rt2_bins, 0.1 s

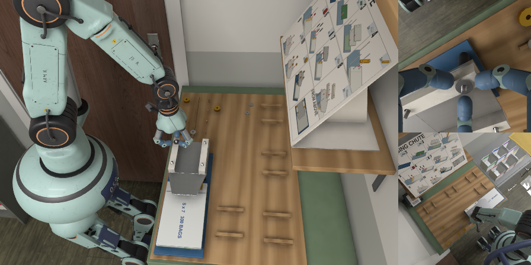R 285 87 94, 3 -1 -100, 87 50 2, 26, tips 0 -21 132, 18 10 132, -18 11 133. Base. Camera 482 -574 932, -12 64 -76, 99 11 -6

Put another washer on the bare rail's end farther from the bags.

0 129 131 132 128 128 128 204 128 128 127 128 128 128 128 128 128 128 128 128
